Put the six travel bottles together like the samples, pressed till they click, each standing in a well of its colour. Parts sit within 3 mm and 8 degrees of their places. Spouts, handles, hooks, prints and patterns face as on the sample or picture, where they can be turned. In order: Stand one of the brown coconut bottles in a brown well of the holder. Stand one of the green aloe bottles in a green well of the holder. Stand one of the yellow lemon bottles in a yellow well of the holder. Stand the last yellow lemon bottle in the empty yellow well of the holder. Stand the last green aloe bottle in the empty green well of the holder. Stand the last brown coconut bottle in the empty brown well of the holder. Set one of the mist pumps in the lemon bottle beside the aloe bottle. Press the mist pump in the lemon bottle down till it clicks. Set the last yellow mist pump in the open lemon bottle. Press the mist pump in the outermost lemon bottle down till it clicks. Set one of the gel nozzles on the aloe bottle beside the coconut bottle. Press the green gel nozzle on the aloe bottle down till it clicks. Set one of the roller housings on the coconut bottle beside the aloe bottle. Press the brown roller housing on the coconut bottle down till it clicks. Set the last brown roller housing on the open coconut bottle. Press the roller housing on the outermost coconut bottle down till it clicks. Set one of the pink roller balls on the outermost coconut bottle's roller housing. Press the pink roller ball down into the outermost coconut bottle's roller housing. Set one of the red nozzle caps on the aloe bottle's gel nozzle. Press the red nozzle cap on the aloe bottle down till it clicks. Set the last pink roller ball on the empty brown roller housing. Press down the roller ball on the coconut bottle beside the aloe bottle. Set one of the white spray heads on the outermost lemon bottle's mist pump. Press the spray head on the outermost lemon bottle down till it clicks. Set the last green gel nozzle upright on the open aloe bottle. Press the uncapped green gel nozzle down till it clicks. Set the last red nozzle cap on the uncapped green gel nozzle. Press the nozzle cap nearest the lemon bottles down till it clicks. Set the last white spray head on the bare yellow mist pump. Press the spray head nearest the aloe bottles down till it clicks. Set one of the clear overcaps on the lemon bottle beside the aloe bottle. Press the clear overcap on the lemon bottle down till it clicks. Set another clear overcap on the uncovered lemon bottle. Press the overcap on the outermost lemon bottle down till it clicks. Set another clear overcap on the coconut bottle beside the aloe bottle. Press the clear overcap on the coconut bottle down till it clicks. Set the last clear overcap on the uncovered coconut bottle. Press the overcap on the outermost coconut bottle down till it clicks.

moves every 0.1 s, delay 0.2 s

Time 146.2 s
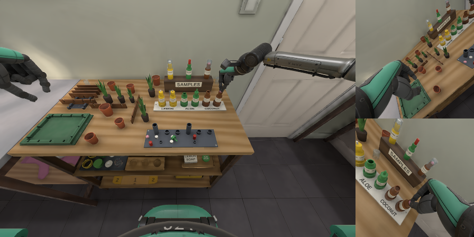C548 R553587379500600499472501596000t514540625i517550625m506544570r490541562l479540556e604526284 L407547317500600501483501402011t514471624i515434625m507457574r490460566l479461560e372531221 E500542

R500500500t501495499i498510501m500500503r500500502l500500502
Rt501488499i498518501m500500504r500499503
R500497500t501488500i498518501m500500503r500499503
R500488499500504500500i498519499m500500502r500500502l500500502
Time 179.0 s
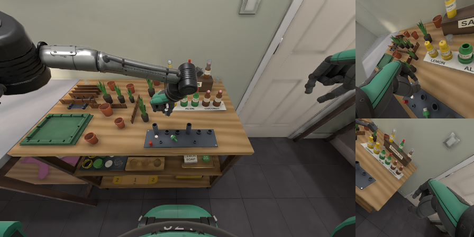C548 R591548317500600499482501598010t515529625i515565625m506543574r490540566l479539559e628541226 L485588346500600499582499442002t515465625i516441626m507456566r490460559l479459554e431517300 E500542

L488487548501502500500e510499502
L489489546e511502502
L489491543501502500500e511508503
L491496536501502500500
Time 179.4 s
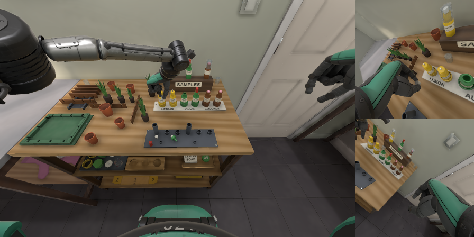C548 R591548317500600500482501598010t515529625i515565625m506543574r490540566l479539559e628541226 L480582367500600499580499440002t515465625i516441626m507456566r490459559l479459554e434518301 E500542

L494501526
L496502516501501500500
hold
L500500501
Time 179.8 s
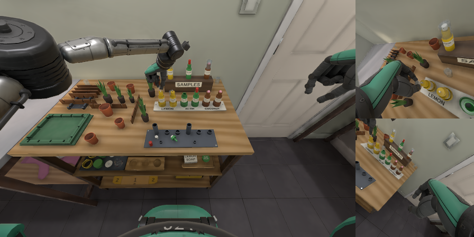C548 R591548317500600499482501598010t515529625i515565625m506543574r490540566l479539559e628541226 L477582379501600499579499439002t515465625i516441626m507456566r490459559l479459554e438522302 E500542

hold
L500500500501500500500
hold
hold
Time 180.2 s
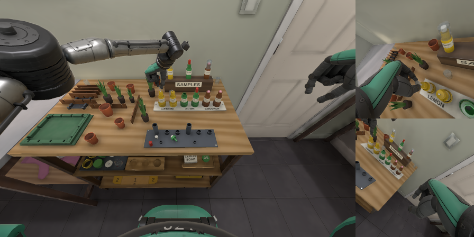C548 R591548317500600499482501598010t515529625i515565625m506543574r490540566l479539559e628541226 L477582379500600500579500438002t515465625i516441626m507456566r490459559l479459554e438522302 E500542

L501503499499500501500
L501506499499500502500
L501508499
L501508499
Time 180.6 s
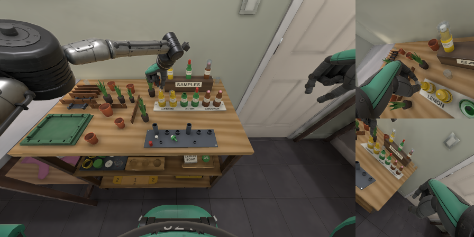C548 R591548317500600499482501598010t515529625i515565625m506543574r490540566l479539559e628541226 L477583379499600499579500438002t515465625i516441626m507456566r490459559l479459554e439522302 E500542

L500507499
L500505500
hold
hold
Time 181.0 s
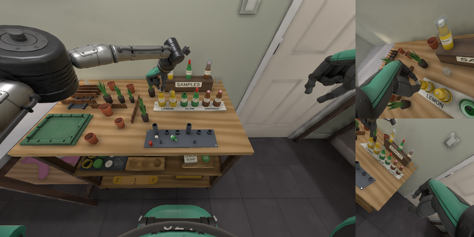C548 R591548317500600499482501598010t515529625i515565625m506543574r490540566l479539559e628541226 L477586379499600499579501438002t515465625i516441626m507456566r490459559l479459554e440524302 E500542

hold
Lt500496499i501504499
L500499500t499500500i500501500
Lt500501500i500499500
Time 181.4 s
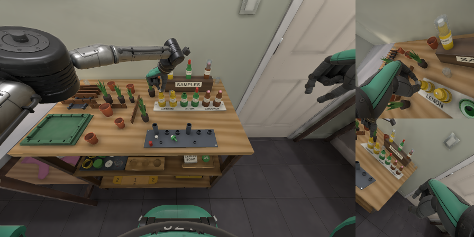C548 R591548317500600499482501598010t515529625i515565625m506543574r490540566l479539559e628541226 L477586379499600499579501438002t515465625i516440626m507456566r490459559l479459554e440524302 E500542

L500497500t500502500i499498500
L500492499t501502500i500498500
L500487500500501500500t501503500i500497500
L500488501500508500500t500505500i499496500m500500502r500500502l500500502
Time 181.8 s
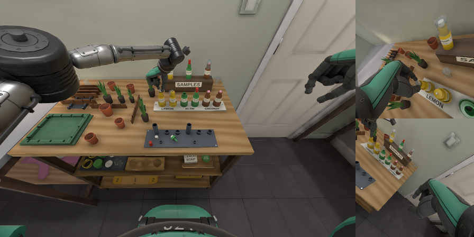C548 R591548317500600499482501598010t515529625i515565625m506543574r490540566l479539559e628541226 L477585379499600499579500438005t515467625i515439626m507456566r490459559l479459554e440523302 E500542

L500493501500515500500t500504499m500502504r500502503l500501504
L500497501500518500500t500502499m500502504r500502503e484491497
L500499502500519500500i500500499m500501504r500501503l501501503
L501499502500519500500l500500502
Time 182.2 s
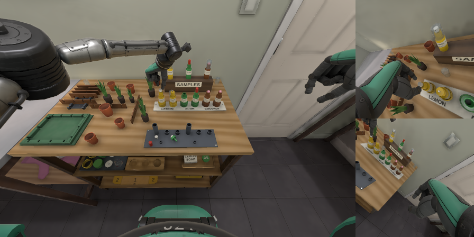C548 R591548317500600499482501598010t515529625i515565625m506543574r490540566l479539559e628541226 L477581380498600499564501423010t515472624i515435626m507458570r490461562l478460557e435520301 E500542

L501500502500519499500r500500502
L501499502500519499500m500499502r500500502l500500501
L500500501500519499500
L501500501500519500500r500499501
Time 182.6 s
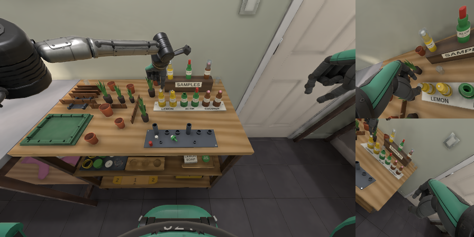C548 R591548317500600499482501598010t515529625i515565625m506543574r490540566l479539559e628541226 L478581380499600500543500410010t515471624i515435625m507457573r490461565l478460559e427520300 E500542

L501500502500519500500r500499501
L501500502500519499500
L500500502500518499500
L501499501500518499500e489500496
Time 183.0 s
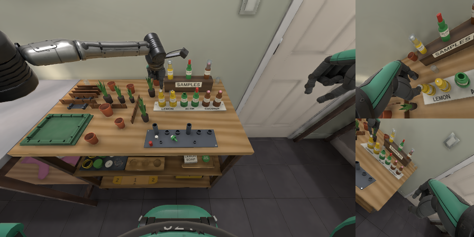C548 R591548317500600499482501598010t515529625i515565625m506543574r490540566l479539559e628541226 L478581381499600500515500401011t515471624i515435625m507457574r490460566l478461559e421521298 E500542

L501499502500519499500
L501499502500519500500
L500500502500519500500
L501500502500519499500
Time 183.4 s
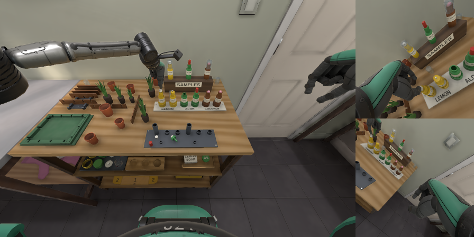C548 R591548317500600499482501598010t515529625i515565625m506543574r490540566l479539559e628541226 L479581382499600500488500401011t515471624i515435625m507457574r490460566l478461559e417522297 E500542

L500500502500518499500
L500500501500518500500
L501500501500519500500
L501501502500519499500
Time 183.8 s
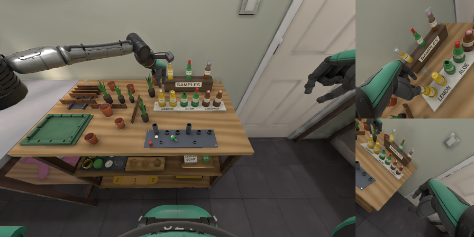C548 R591548317500600499482501598010t515529625i515565625m506543574r490540566l479539559e628541226 L479581383499600500461500408011t515471624i515435625m507457574r490460566l478461559e415526296 E500542

L501503502500518499500
L500502501500511500500
L500501500500504500500
hold
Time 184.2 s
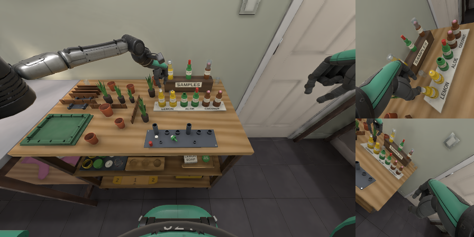C548 R591548317500600499482501598010t515529625i515565625m506543574r490540566l479539559e628541226 L479582384500600500440500420011t515471624i515435625m507457574r490460566l478461559e415530297 E500542

hold
L500503499
L500506499e500498500
L500509499
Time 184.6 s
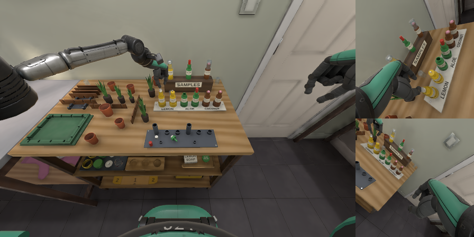C548 R591548317500600499482501598010t515529625i515565625m506543574r490540566l479539559e628541226 L479583384500600500440500420011t515471624i515435625m507457574r490460566l478461559e415530297 E500542

L500508500
L499511500
L499515500
L500518500t500498500
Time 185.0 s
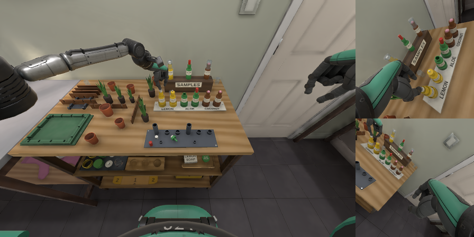C548 R591548317500600500482500598010t515529625i515565625m506543574r490540566l479539559e628541227 L479584384500600501440501420012t515472624i515435625m507457574r490460566l478461559e415530298 E500542

L500520501
L499521501
Lt501498501
hold
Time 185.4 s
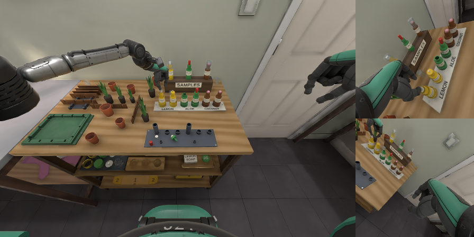C548 R591548317500600500482500598010t515529625i515565625m506543574r490540566l479539559e628541228 L480585384500600501440501420011t514472624i515435625m507457574r490460566l478461559e416531299 E500542

L499521502
hold
hold
L499523502t502498501
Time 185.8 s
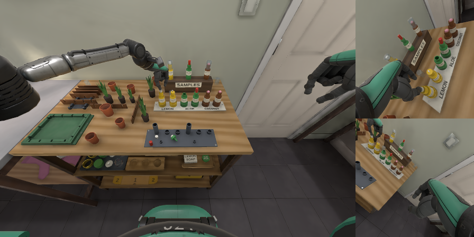C548 R591548317500600500482500598010t515529625i515565625m506543574r490540566l479539559e628541228 L480584384500600500440500420011t514472624i515435625m507457574r490460566l478461559e416530299 E500542

hold
L498524501
hold
Lt503498501
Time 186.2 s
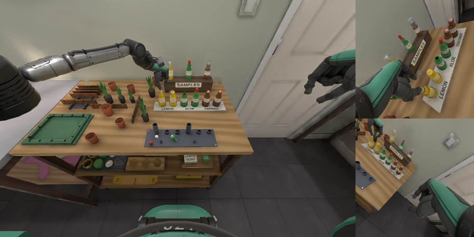C548 R591548317500600500482500598010t515529625i515565625m506543574r490540566l479539559e628541228 L480584384500600500440500420011t514472625i515435625m507457574r490460566l478461559e416530299 E500542

hold
L499523502
L499516502
L499509502t503498500
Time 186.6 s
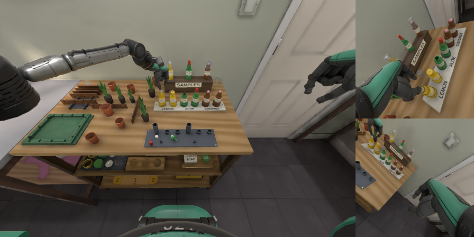C548 R591548317500600500482500598010t515529625i515565625m506543574r490540566l479539559e628541228 L480584384500600500440500420010t514471625i515435625m507457574r490460566l478461559e416530299 E500542

L499502502t504499500
L499496501
L500495500
Lt499501499
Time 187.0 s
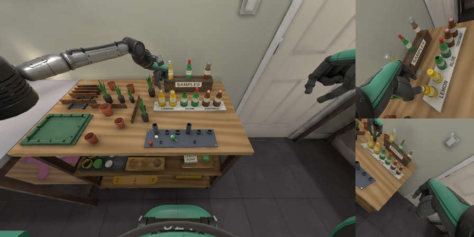C548 R591548317500600499482501598010t515529625i515565625m506543574r490540566l479539559e628541226 L479584383500600499440499420009t517470625i515435625m507457574r490460566l478461559e415530297 E500542

Lt498501499
hold
Lt498501500
hold
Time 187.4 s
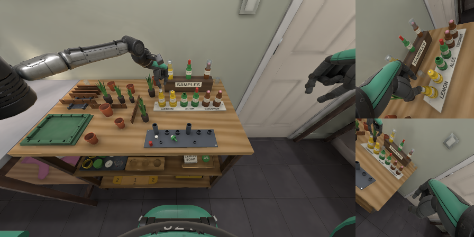C548 R591548317500600500482500598010t515529625i515565625m506543574r490540566l479539559e628541226 L479583383500600500440500420010t516471624i515435625m507457574r490460566l478461559e415530297 E500542

hold
L499501500
hold
hold
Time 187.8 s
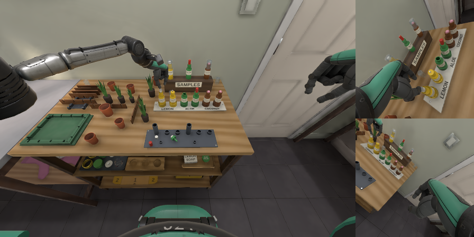C548 R591548317500600499482501598010t515529625i515565625m506543574r490540566l479539559e628541226 L479583383500600500440500420011t515471624i515435625m507457574r490460566l478461559e415530297 E500542

hold
L504498487505501504500t500506500i500494500
L508497472511503508500e480484489
L511501458514503509500e477481486
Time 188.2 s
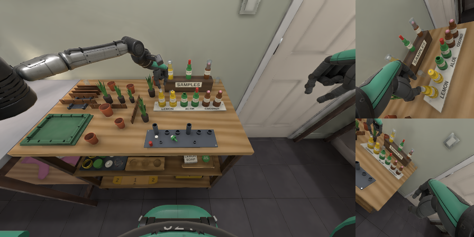C548 R591548317500600499482501598010t515529625i515565625m506543574r490540566l479539559e628541226 L480583381498600503440501420013t515473624i515434625m507457574r490460566l478461559e413529296 E500542

L513508449514503509500
L514511446514503509500
L515514446514502509500
L515514447515502509500
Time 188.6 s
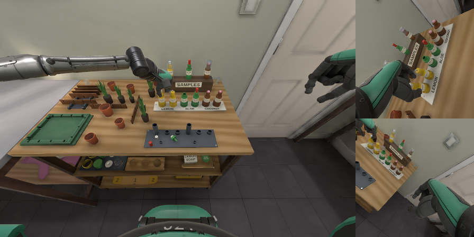C548 R591548317500600499482501598010t515529625i515565625m506543574r490540566l479539559e628541226 L484585363485596524436509424019t515477624i515429625m507457574r490460566l478461559e404524291 E500542

L515516448515501509500e506508505
L515517448515501509500e513509510
L514517449515501508500e522512514
L513518452515500508500
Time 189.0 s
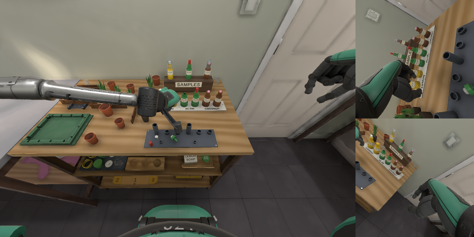C548 R591548317500600499482501598010t515529625i515565625m506543574r490540566l479539559e628541226 L490591341474585545433517428019t515477624i515429625m507457574r490460566l478461559e406527292 E500542

L511518458515500508500
L509517469515500508500
L506514479514499507500
L503508489509499505500
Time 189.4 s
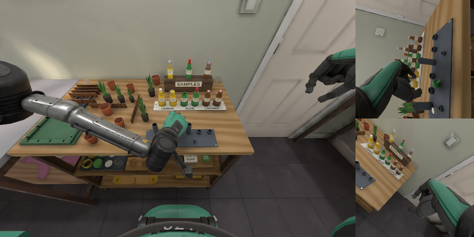C548 R591547316500600500482501598010t515529625i515565625m506543574r490540566l479539559e628541226 L495598324465570563430525433019t515477624i515429625m507457574r490460566l478461559e419535298 E500542

hold
hold
hold
L500504500499500499500
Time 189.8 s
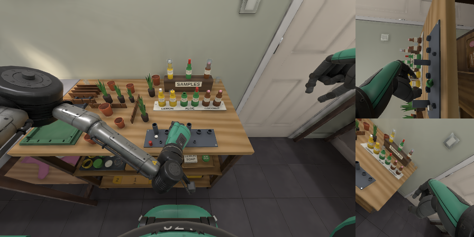C548 R591547316500600499482501598010t515529625i515565625m506543574r490540566l479539559e628541226 L495600321462563568430528435019t515477624i515429625m507457574r490460566l478461559e425538300 E500542

L500509500e501502500
L500514500e503503501
L500516500
L500515499
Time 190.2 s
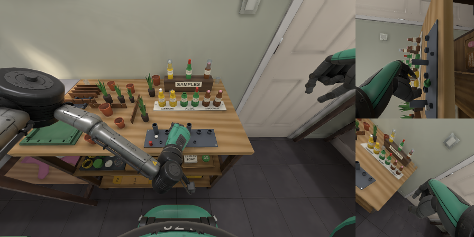C548 R591548317500600499482501598010t515529625i515565625m506543574r490540566l479539559e628541226 L495604321462564567430528434019t515477624i515429625m507457574r490460566l478461559e425540300 E500542

L500512499
L500509500
L500507500
hold
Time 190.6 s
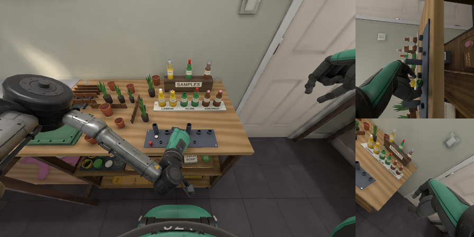C548 R591548317500600499482501598010t515529625i515565625m506543574r490540566l479539559e628541226 L495609321462564567430528434019t515477624i515429625m507457574r490460566l478461559e427543300 E500542

hold
Lt502501500
Lt503501500
Lt503498500i500501500
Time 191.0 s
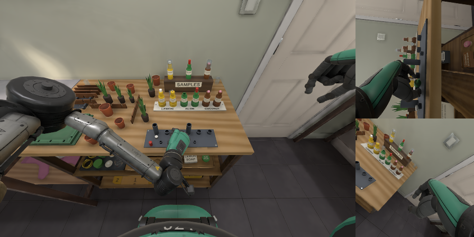C548 R591548317500600499482501598010t515529625i515565625m506543574r490540566l479539559e628541226 L495610321462564567430528434019t513477624i515429625m507457574r490460566l478461559e427544300 E500542

Lt502492500i500507500
Lt502490501i501511501
Lt501498500i500503500
Lt501493498i501507498m500500497r500500497l501500498
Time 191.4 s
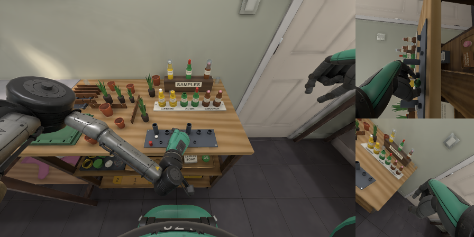C548 R591548317500600499482501598010t515529625i515565625m506543574r490540566l479539559e628541226 L495610321462564567430528434009t514470624i515435626m507457574r490460566l478461559e427544300 E500542

Lt501495498i500504498
L500498500t501496499m500500497r500500497l501500497
L500486500m500500497r500500497
L500473501499500500500t500497500l500500498e492483500
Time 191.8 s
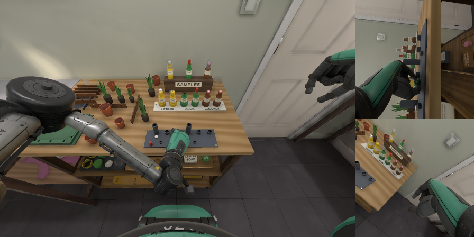C548 R591548317500600499482501598010t515529625i515565625m506543574r490540566l479539559e628541226 L495609321462564567430528434008t515469624i515437625m507457571r490460563l479460557e427544300 E500542

L500467506494500497500i501503500r500499498l500499498e483476497
L501467512490501493500e473474493
L502470519487501491500
L503474524486501490500t500495499i500505499
